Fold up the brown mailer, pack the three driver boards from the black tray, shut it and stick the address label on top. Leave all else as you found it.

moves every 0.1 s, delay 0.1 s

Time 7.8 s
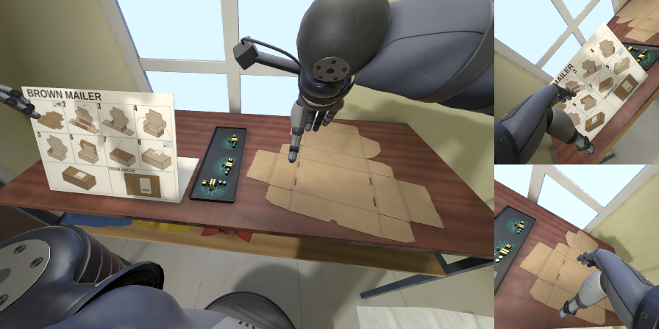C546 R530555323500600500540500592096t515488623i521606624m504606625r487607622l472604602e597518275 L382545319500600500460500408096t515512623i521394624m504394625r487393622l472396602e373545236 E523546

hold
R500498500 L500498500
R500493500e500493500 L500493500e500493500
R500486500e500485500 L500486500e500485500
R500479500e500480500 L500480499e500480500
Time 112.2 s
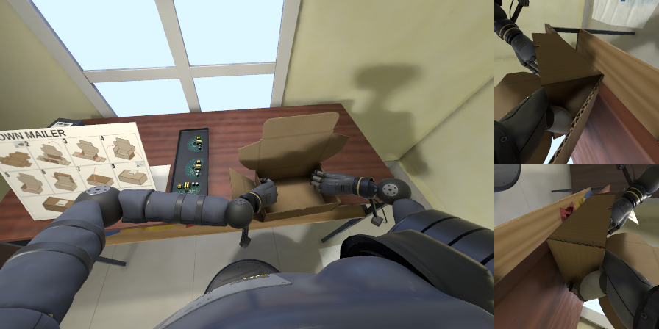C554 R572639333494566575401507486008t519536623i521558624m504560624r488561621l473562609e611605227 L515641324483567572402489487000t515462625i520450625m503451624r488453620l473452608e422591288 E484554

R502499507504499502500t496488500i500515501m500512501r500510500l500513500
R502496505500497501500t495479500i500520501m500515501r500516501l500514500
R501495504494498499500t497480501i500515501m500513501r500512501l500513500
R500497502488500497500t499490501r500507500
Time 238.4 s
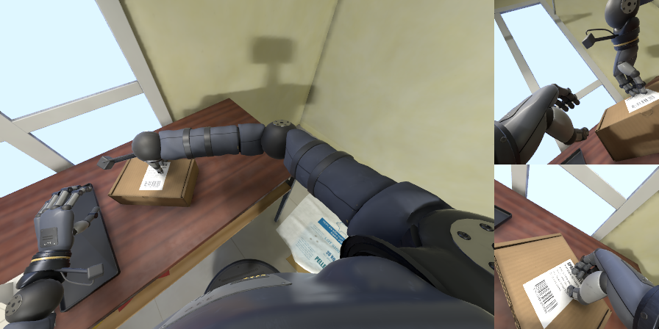C554 R425623337492600497450498587023t515527624i521566626m504565625r487567622l472569609e523575323 L393611299485553584509585448050t515486625i521421625m504421625r487420622l472418610e420609170 E484554

Rm500506503 L499501501
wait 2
R495501500m500506504
R489495501
R481495502499500500500
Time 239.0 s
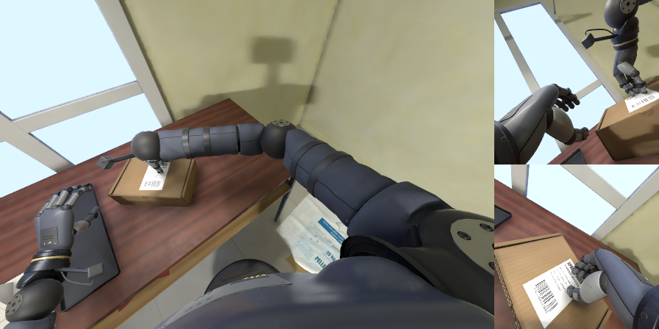C554 R424622336493600496450499587025t515527624i521566626m504568627r487567622l472569609e520574322 L393611299485553584509585448050t515486625i521421625m504421625r487420622l472418610e420609170 E484554

R478499502m500502500
R485505501m500497498
R496511500m500496497
R501510499m500497498
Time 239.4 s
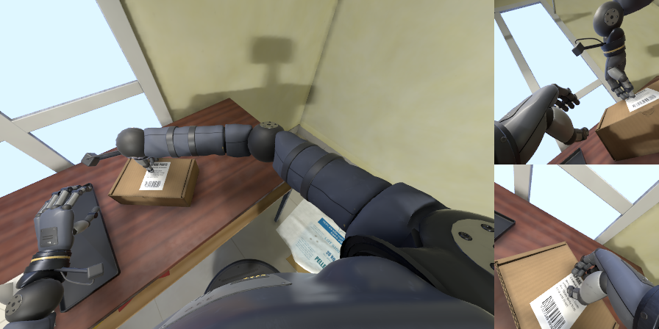C554 R417622337493600496450500587025t515527624i521566626m504569626r487567622l472569609e515574319 L393611300486553584509585448050t515486625i521421625m504421625r487420622l472418610e420609170 E484554

R501509499m500497499
hold
R501507497m500497501
R502501490t501503499i500498499m500501501
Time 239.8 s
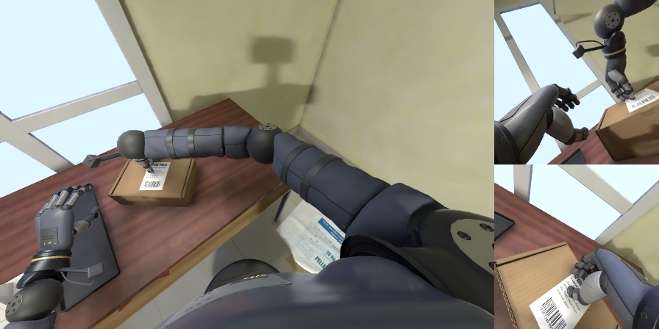C554 R416623337492600497450499587025t515527624i521566626m504567624r487567622l472569609e514574319 L393611299485553584509585448050t515486625i521421625m504421625r487420622l472418610e420609170 E484554

R502495482t501508499i500496499m500501501
R502494474t500499500i500501500m500500501e500497501
R502497471t500497501i500502501
R501505480
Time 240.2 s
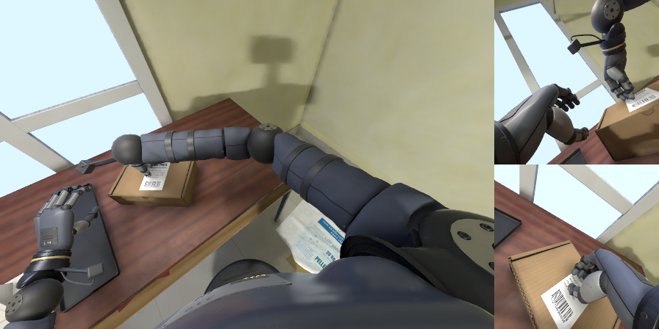C554 R418621328492600496450500587021t515530624i521565625m504567625r487567622l472569609e515574319 L393611299486553584509585448050t515486625i521421625m504421625r487420622l472418610e420609170 E484554

R500512493
R500510500
hold
R501507500
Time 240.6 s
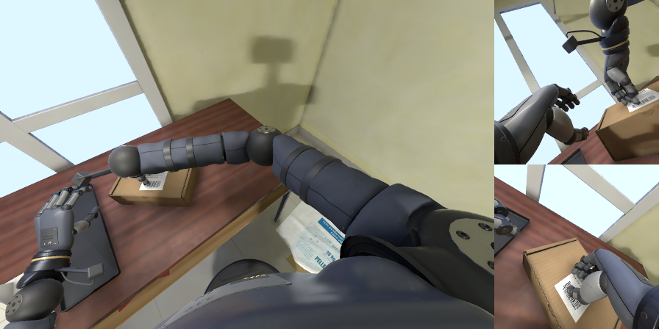C554 R417623325492600496450499587023t515527625i521566626m504565624r487567622l472569609e514575318 L393611299485553584509585448050t515486625i521421625m504421625r487420622l472418610e420609170 E484554

R502506500m500502502
R506500500
R512494500i500500499
R519494500m499502501
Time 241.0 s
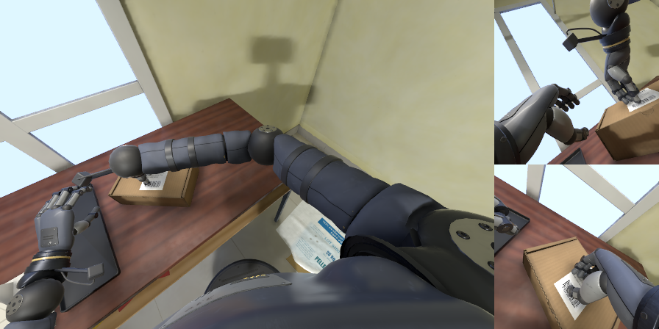C554 R419622325493600496450500587024t515527625i521567626m504567626r487567622l472569609e515575319 L393611299486553584509585448050t515486625i521421625m504421625r487420622l472418610e421609170 E484554

R523497500m499500500
R515505500
R505511500i500500501m500499499
R500510499m501499499
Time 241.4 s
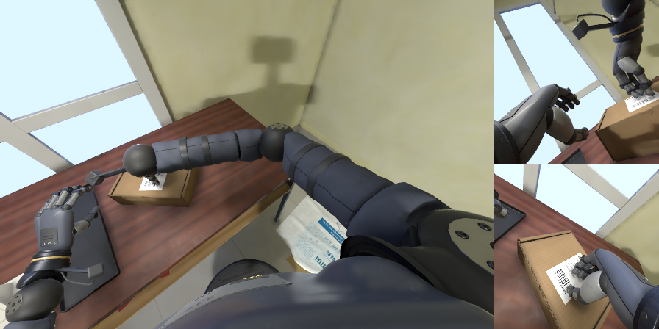C554 R426623325492600496450499587024t515527625i521567625m503566625r487567622l472569609e522577322 L393611299485553584509585448050t515486625i521421625m504421625r487420622l472418610e420609170 E484554

hold
R500507499
R500507499
Rm500501502
Ri500499499
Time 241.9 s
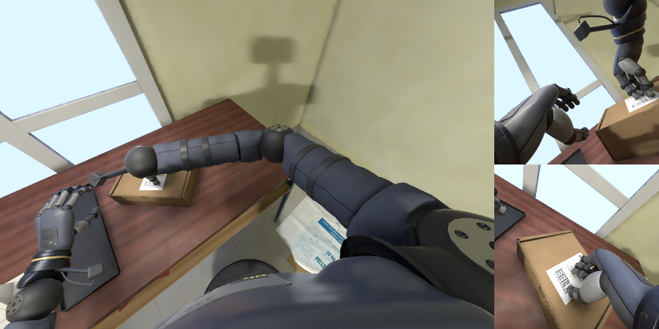C554 R426623325492600497450499587023t515527625i521566625m504566624r487567622l472569609e522577322 L393611299485553584509585448050t515486625i521421625m504421625r487420622l472418610e420609170 E484554

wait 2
R501497498500500500500t500495499i500505500m500506502r500504500l500505500e500496502
R503488498501500500500t499485499i500513500m500513502r500510500l500513500e501489505
R506480499502499500500t500487500m500515501r500510500e504489506
R513478498503499500500t500492500i500508500m500508499r500508499e510491507
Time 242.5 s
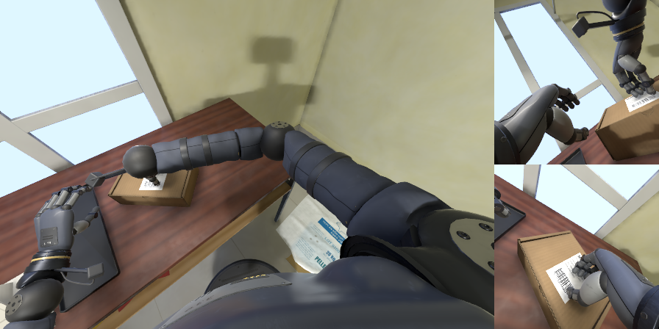C554 R427619325492600498450498587042t515518624i521575625m504575626r487574622l472578609e523574323 L393611299486553583509585448050t515486625i521421625m504421625r487420622l472418610e420609170 E484554

R527484496504499500500m500502499e521495510
R539490495505499500500m500499499r500502500e532497513
R545494495504499500500e537499512
R546496495504499500500e538499510
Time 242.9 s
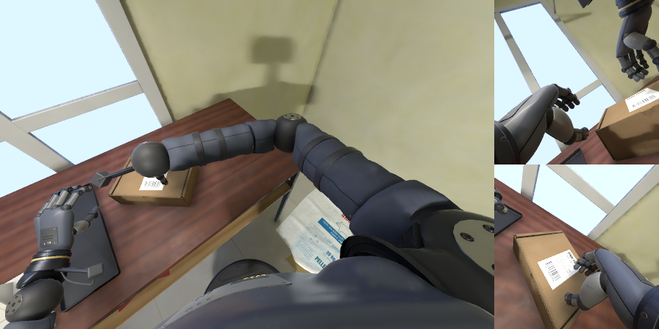C554 R440613323492600505449492585051t515514624i521579625m504580625r487580622l472581609e535572328 L393611299486553584509585448050t515486625i521421625m504421625r487420622l472418610e420609170 E484554

R546496494505499500500t500501500e538499508
R546496494505499500500e538498506 L500500500
R546496494504499500500e539497504
R542496494504499500500
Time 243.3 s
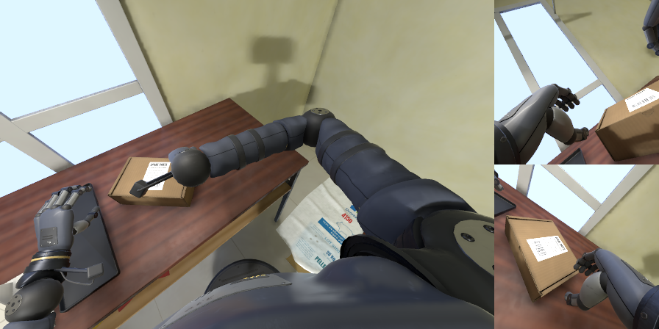C554 R460611321490599512448485584050t515514624i521579625m504580625r487580622l472581609e553571331 L393611299486553584509585448050t515486625i521421625m504421625r487420622l472418610e420609170 E484554

R526498496
R509500499
R500501500
hold
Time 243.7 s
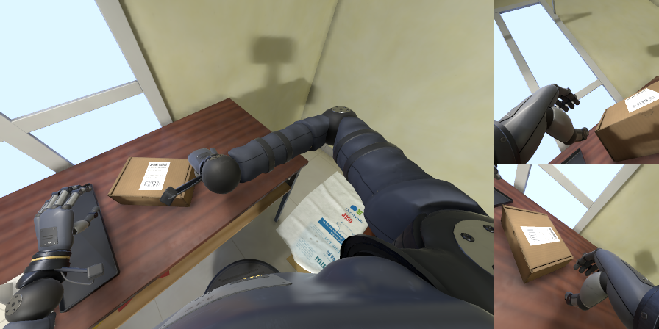C554 R469610320490598515447482583050t515514624i521579625m504580625r487580622l472581609e558571331 L393611299485553584509585448050t515486625i521421625m504421625r487420622l472418610e420609170 E484554

hold
hold
R501500500
hold
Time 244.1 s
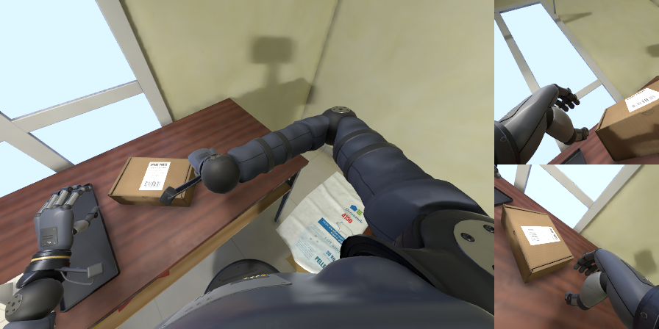C554 R469610320490599514447483583050t515514624i521579625m504580625r487580622l472581609e558571331 L393611299485553584509585448050t515486625i521421625m504421625r487420622l472418610e420609170 E484554

hold
hold
hold
hold
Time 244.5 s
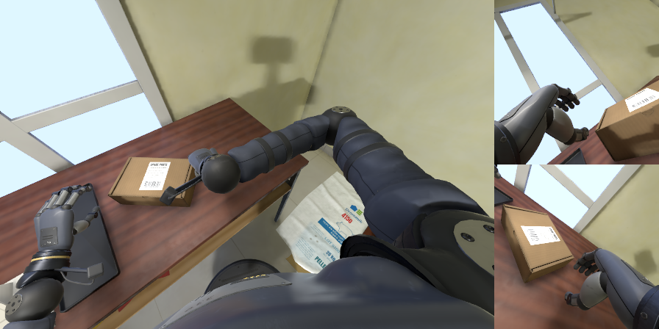C554 R469610320490599514447483583050t515514624i521579625m504580625r487580622l472581609e558571331 L393611299486553584509585448050t515486625i521421625m504421625r487420622l472418610e420609170 E484554

hold
hold
hold
hold
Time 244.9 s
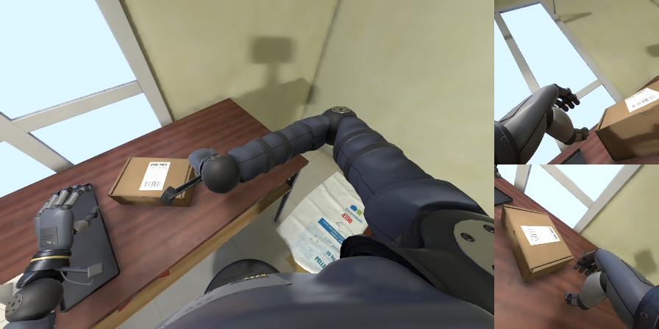C554 R469610320490599514447483583050t515514624i521579625m504580625r487580622l472581609e558571331 L393611299486553584509585448050t515486625i521421625m504421625r487420622l472418610e420609170 E484554

done
